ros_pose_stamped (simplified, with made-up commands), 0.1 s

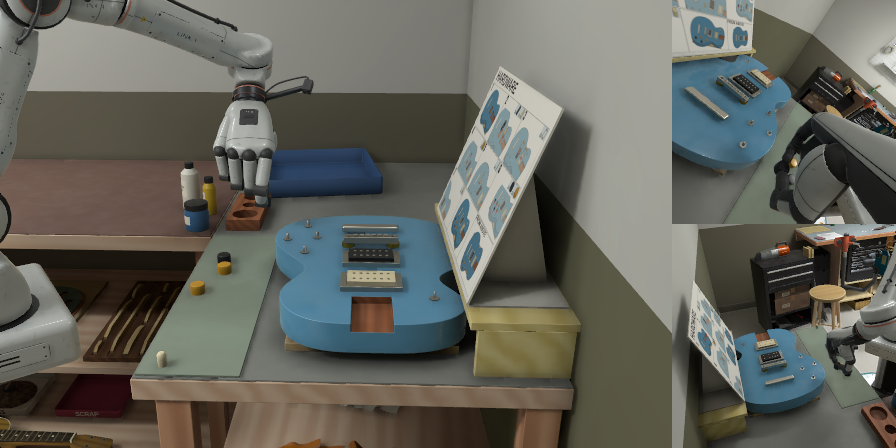R 550 -67 100, 1 1 -100, -53 -85 -1, 7, tips 24 46 154, 25 86 157, 9 64 89, -14 60 80, -31 59 72. Base. Camera -5 -1145 512, 52 78 -35, 83 -56 0
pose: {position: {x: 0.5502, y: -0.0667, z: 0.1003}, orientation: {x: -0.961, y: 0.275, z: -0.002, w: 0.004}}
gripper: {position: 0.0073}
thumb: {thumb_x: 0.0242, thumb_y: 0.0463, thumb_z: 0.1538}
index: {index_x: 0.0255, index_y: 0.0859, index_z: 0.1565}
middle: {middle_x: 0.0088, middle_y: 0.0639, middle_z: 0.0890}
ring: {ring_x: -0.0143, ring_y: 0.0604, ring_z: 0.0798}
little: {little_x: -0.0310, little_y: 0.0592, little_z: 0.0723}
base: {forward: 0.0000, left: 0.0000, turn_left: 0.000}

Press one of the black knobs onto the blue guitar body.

pose: {position: {x: 0.5884, y: -0.1035, z: 0.1014}, orientation: {x: -0.955, y: 0.296, z: -0.001, w: 0.003}}
gripper: {position: 0.0000}
thumb: {thumb_x: 0.0255, thumb_y: 0.0558, thumb_z: 0.1505}
index: {index_x: 0.0272, index_y: 0.0757, index_z: 0.1520}
middle: {middle_x: 0.0089, middle_y: 0.0639, middle_z: 0.0889}
ring: {ring_x: -0.0143, ring_y: 0.0618, ring_z: 0.0791}
little: {little_x: -0.0304, little_y: 0.0592, little_z: 0.0722}
